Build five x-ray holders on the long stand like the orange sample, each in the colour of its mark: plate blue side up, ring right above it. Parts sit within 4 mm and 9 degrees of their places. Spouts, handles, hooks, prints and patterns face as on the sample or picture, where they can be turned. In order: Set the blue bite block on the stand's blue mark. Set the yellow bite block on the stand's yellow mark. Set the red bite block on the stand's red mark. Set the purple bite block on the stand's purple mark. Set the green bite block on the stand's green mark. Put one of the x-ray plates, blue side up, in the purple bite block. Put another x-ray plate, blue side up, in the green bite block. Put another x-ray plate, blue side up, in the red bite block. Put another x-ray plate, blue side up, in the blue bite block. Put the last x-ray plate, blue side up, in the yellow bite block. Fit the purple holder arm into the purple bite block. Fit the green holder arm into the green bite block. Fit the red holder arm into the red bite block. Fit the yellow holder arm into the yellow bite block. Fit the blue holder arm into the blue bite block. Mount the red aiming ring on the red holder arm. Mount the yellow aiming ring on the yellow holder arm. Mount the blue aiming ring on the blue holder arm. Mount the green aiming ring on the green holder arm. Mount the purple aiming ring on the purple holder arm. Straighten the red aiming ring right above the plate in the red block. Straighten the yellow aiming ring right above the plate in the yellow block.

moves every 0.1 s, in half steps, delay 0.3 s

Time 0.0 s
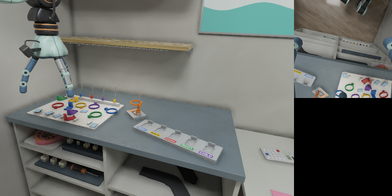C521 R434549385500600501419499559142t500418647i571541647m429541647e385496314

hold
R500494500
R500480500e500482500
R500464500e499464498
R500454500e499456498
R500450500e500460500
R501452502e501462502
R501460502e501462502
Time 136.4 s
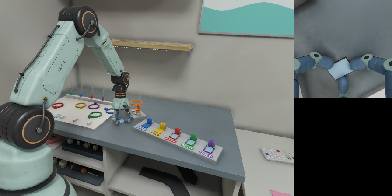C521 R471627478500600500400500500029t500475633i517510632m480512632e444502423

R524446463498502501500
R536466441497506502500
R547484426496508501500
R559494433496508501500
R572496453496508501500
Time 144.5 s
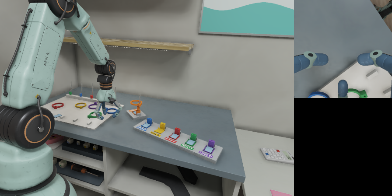C521 R450611462500600498400500502053t500465636i530517636m469517636e430487404

R399504528501492502500
R395504530501492502500
R396504532501494502500
R400504534501494502500
R401504538501494502500
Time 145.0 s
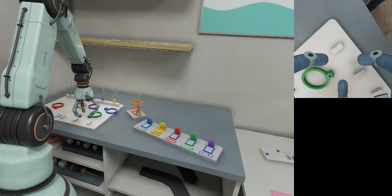C521 R420612468500600499400500495053t500465636i530517636m469517636e422488408

R402504540501494502500
R407504544503494501500
R415508546503494501500
R428516544501496502500
R451524534501498502500
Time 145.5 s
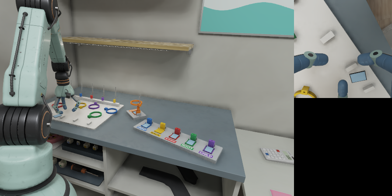C521 R395613476500600499400500490053t500465636i530517636m469517636e414492415

R473532520501498502500
R487528509
R497514502
hold
hold
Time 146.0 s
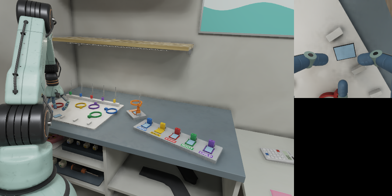C521 R378619486500600500401500486053t500465636i530517636m469517636e405501426

hold
R498508497
R497516495
R498518497
R499514498
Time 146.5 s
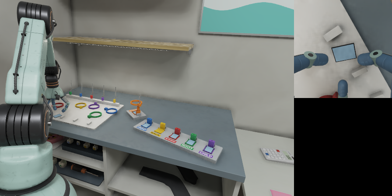C521 R377620486500600500401500487053t500465636i530517636m469517636e405501426

R500510500
R500508500
hold
R500502500
Rm501500500
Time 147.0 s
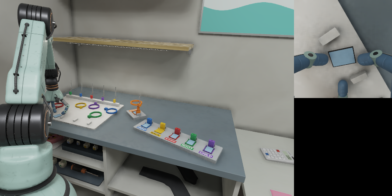C521 R377624486500600500401500487053t500465636i530517636m469517636e404503428

hold
Rt500503498i496498497m505497497
R500504500t500505497
R500506500t500505497i496498497
Ri497498499m503499499
Rt500500501i499499499m501500499
Ri496497498m504498498
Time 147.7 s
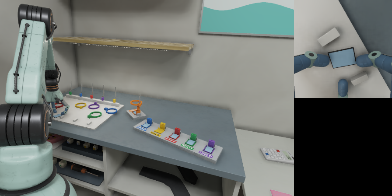C521 R377624486500600500401500487045t500469633i527516633m474515633e404503428

Rt500501501i495496498m505497498
hold
Rt500503498i495496498m503498499
hold
Ri497495498
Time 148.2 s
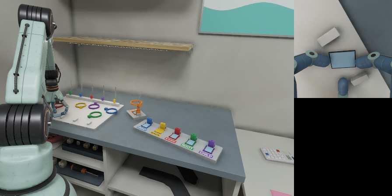C521 R377624486500600500401500487041t500468634i525516632m478513631e404503428

R500498500
R501480502500496500500
R503466508500492500500
R508476523500484500500
R514496536500476500500
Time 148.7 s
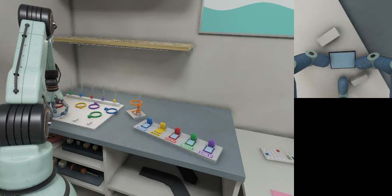C521 R377624486500600500401500486040t500468633i524516632m480512630e404503428

R512516530500480500500
R507528515i498494499
R501520504500498500500
hold
hold
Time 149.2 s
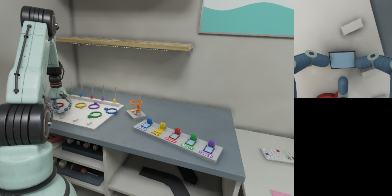C521 R380623492500600500404500471040t500468633i525516633m480511630e405505430

hold
R500502500
R500504500
R502504499
hold
R500500500
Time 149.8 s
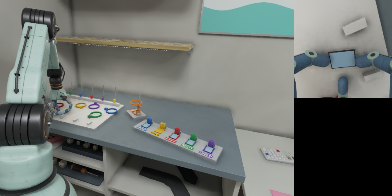C521 R379624492500600500404500471040t500468633i526515633m480511630e405506431

hold
Rt500503499i497496498
Rt500501500i499499500
Rt500499501i501501500m499501500
Rt500497503i503502500m497502500
Rt500497503
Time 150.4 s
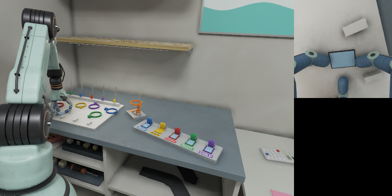C521 R380624492500600500404500471040t500468633i526515633m480511630e405506431

Rt500498502i503501501m496502501
R500500500
Rm498501500
R500498500t500498500
R500496500
